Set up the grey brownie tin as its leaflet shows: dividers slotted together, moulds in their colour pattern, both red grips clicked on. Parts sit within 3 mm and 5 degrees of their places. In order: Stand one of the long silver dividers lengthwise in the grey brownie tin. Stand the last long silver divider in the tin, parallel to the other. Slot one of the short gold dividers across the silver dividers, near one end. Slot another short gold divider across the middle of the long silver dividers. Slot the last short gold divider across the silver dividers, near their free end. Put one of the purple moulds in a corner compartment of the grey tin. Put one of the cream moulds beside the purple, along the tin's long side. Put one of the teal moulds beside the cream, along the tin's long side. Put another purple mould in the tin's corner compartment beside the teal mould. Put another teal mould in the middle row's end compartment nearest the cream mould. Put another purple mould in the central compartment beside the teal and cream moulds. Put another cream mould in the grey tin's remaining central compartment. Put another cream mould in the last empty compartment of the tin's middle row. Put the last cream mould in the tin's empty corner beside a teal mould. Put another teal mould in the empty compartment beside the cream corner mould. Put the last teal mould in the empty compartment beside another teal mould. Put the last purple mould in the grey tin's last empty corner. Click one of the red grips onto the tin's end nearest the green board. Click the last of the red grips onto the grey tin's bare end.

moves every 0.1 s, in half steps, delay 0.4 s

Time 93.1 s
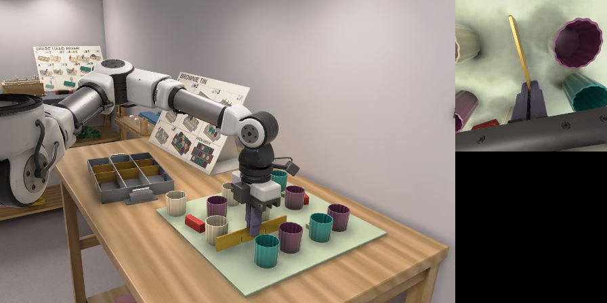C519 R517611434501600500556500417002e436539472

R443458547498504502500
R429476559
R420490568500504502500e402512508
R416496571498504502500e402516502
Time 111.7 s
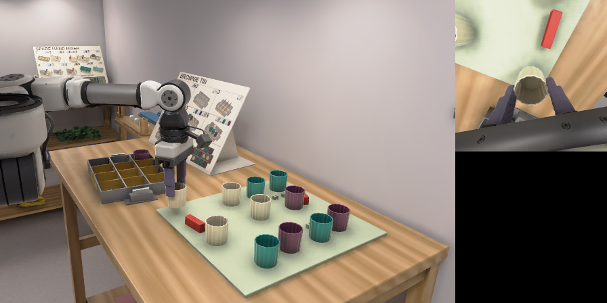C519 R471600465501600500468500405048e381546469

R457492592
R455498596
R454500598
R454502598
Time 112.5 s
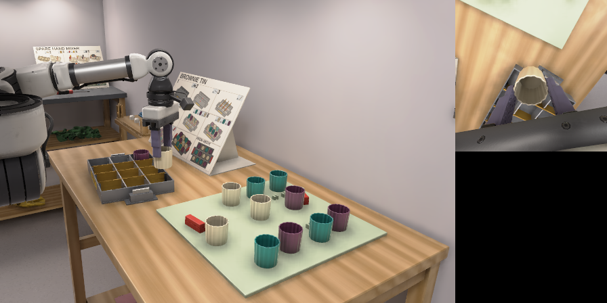C519 R457589496501600499468499405048e373546465

R461512589
R465520579
R474528553
R487530530
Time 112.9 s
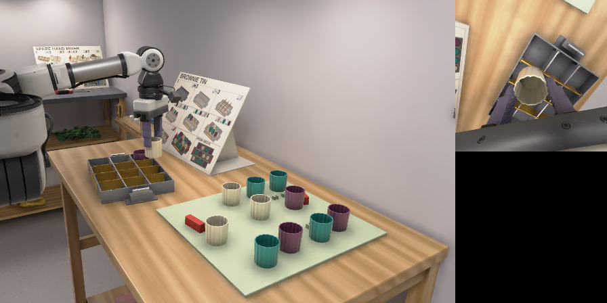C519 R447589517501600498468499405048e375547466

R497520510
R500508502502500500500
R500500500
hold
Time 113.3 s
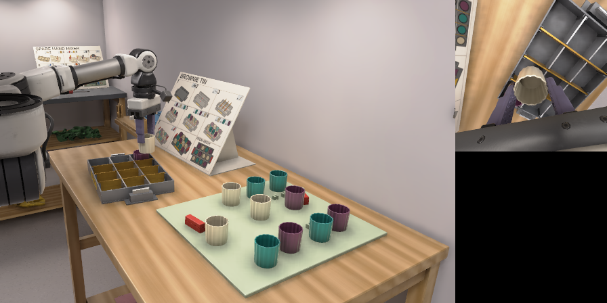C519 R440594531501600499468499405048e377549468

R500502500
R500516500
R498530500
R498542500
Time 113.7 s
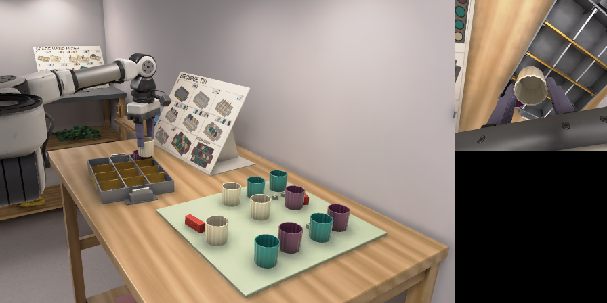C519 R440595531501600500468500405048e377550468

R500546500
R500546500
R500538500
R500528500
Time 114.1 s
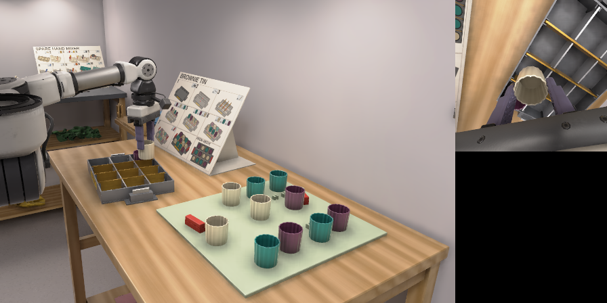C519 R439600531501600500468500405048e377553468

R500520500500500500511
R500512500
hold
hold
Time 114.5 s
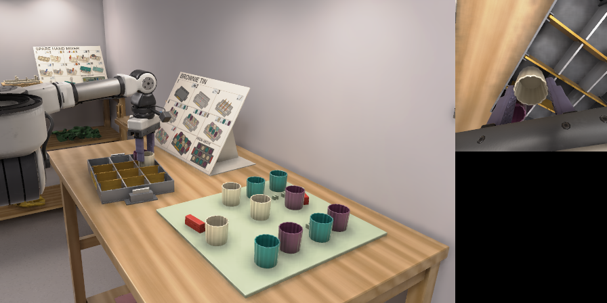C519 R440609532501600500468500405048e376557468

hold
hold
hold
hold
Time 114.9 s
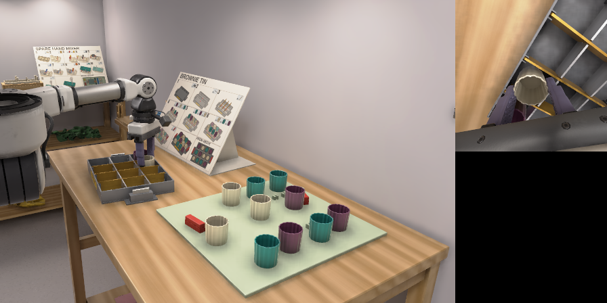C519 R439611531501600499468500405055e376557468

R500478500
R504456498
R527438487
R553438475e528476511
R578456462
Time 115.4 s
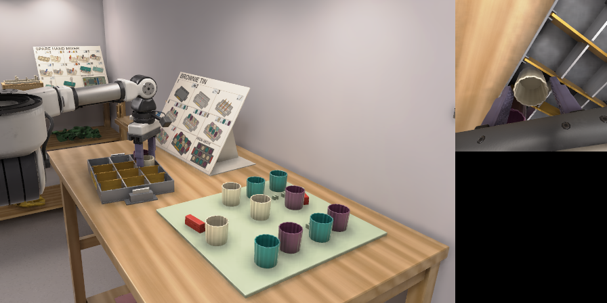C519 R440609532501600499468500405059e376557468

R593480454
R599494452
R601500451500498500503
R601500451
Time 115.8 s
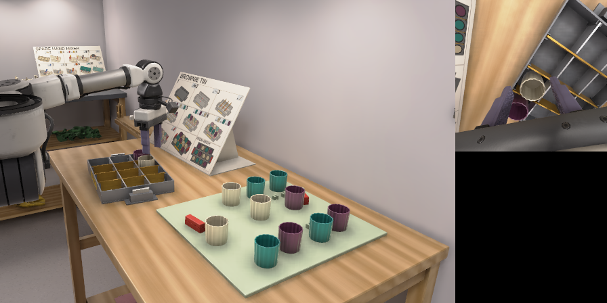C519 R450598527501600500468500405059e381552470

R601500451
R599500452
R599500452
R599500452500498500500
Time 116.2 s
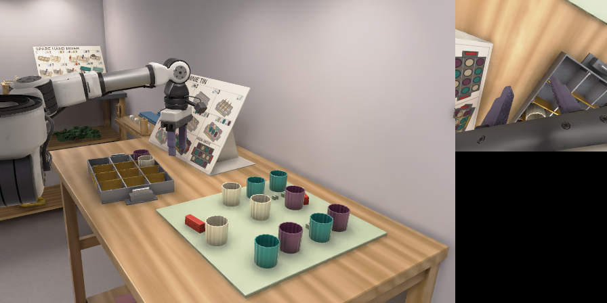C519 R471597516500600500469500405059e392550473

R601500451
R601500451
R599502454
R593508454
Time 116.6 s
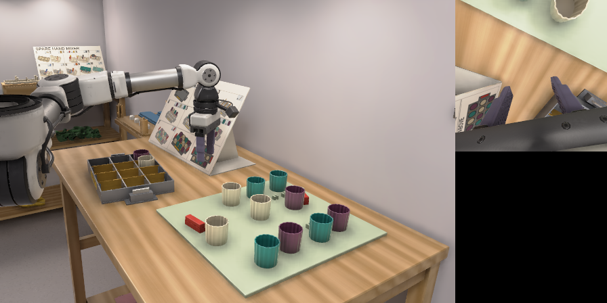C519 R492597506500600500469500405062e408549476

R582516460
R559524471
R534528484
R513520494
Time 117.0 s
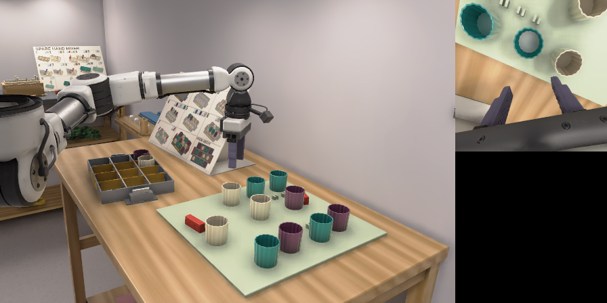C519 R513598496500600499470499405062e426549476

hold
R500500500
hold
R500502500
